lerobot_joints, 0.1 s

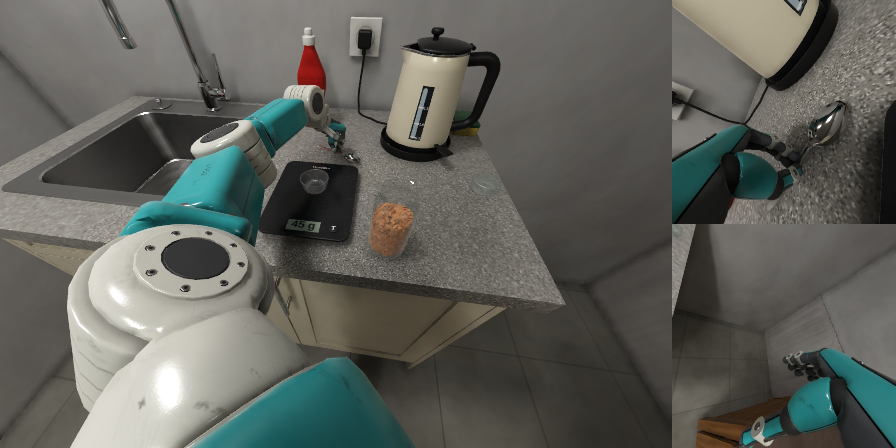R joints 100 61 -54 109 -104 103 -135, 358 -211 202, 0 0 -100, 100 -7 0, 63, tips 10 -8 81, 14 69 82, 3 70 83, -8 70 80, -19 69 68. L joints 62 68 -45 47 81 -51 -17, 394 476 17, 6 6 -100, -97 -23 -8, 2, tips 10 -26 81, 15 -37 83, 4 -38 82, -7 -27 42, -14 -26 38. Torso joints 349. Head 54 49. Camera 88 63 325, 38 52 -76, 80 -59 0
{"right_j1.pos": 99.6, "right_j2.pos": 60.7, "right_j3.pos": -54.0, "right_j4.pos": 108.7, "right_j5.pos": -104.2, "right_j6.pos": 102.6, "right_j7.pos": -135.2, "right_grip.pos": 100, "right_thumb_x.pos": 9.8, "right_thumb_y.pos": -7.6, "right_thumb_z.pos": 81.3, "right_index_x.pos": 13.9, "right_index_y.pos": 69.4, "right_index_z.pos": 82.1, "right_middle_x.pos": 2.6, "right_middle_y.pos": 69.8, "right_middle_z.pos": 82.7, "right_ring_x.pos": -8.3, "right_ring_y.pos": 70.1, "right_ring_z.pos": 80.3, "right_little_x.pos": -18.6, "right_little_y.pos": 68.6, "right_little_z.pos": 67.6, "left_j1.pos": 62.1, "left_j2.pos": 68.2, "left_j3.pos": -45.2, "left_j4.pos": 46.9, "left_j5.pos": 80.6, "left_j6.pos": -51.0, "left_j7.pos": -16.7, "left_grip.pos": 3, "left_thumb_x.pos": 9.9, "left_thumb_y.pos": -25.6, "left_thumb_z.pos": 81.1, "left_index_x.pos": 15.1, "left_index_y.pos": -37.0, "left_index_z.pos": 82.9, "left_middle_x.pos": 4.3, "left_middle_y.pos": -38.0, "left_middle_z.pos": 81.9, "left_ring_x.pos": -6.8, "left_ring_y.pos": -26.6, "left_ring_z.pos": 41.8, "left_little_x.pos": -14.3, "left_little_y.pos": -25.7, "left_little_z.pos": 38.0, "t1.pos": 348.9, "pan.pos": 53.5, "tilt.pos": 49.3}

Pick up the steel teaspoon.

{"right_j1.pos": 99.6, "right_j2.pos": 60.6, "right_j3.pos": -54.0, "right_j4.pos": 108.7, "right_j5.pos": -104.2, "right_j6.pos": 102.6, "right_j7.pos": -135.2, "right_grip.pos": 100, "right_thumb_x.pos": 9.8, "right_thumb_y.pos": -7.6, "right_thumb_z.pos": 81.3, "right_index_x.pos": 13.9, "right_index_y.pos": 69.4, "right_index_z.pos": 82.1, "right_middle_x.pos": 2.6, "right_middle_y.pos": 69.8, "right_middle_z.pos": 82.7, "right_ring_x.pos": -8.3, "right_ring_y.pos": 70.0, "right_ring_z.pos": 80.3, "right_little_x.pos": -18.6, "right_little_y.pos": 68.6, "right_little_z.pos": 67.6, "left_j1.pos": 62.1, "left_j2.pos": 68.2, "left_j3.pos": -45.2, "left_j4.pos": 46.9, "left_j5.pos": 80.6, "left_j6.pos": -51.0, "left_j7.pos": -16.7, "left_grip.pos": 0, "left_thumb_x.pos": 10.8, "left_thumb_y.pos": -28.4, "left_thumb_z.pos": 80.5, "left_index_x.pos": 15.0, "left_index_y.pos": -34.0, "left_index_z.pos": 81.9, "left_middle_x.pos": 4.3, "left_middle_y.pos": -36.9, "left_middle_z.pos": 81.3, "left_ring_x.pos": -6.8, "left_ring_y.pos": -26.7, "left_ring_z.pos": 41.3, "left_little_x.pos": -13.3, "left_little_y.pos": -25.7, "left_little_z.pos": 36.8, "t1.pos": 348.9, "pan.pos": 53.5, "tilt.pos": 49.3}
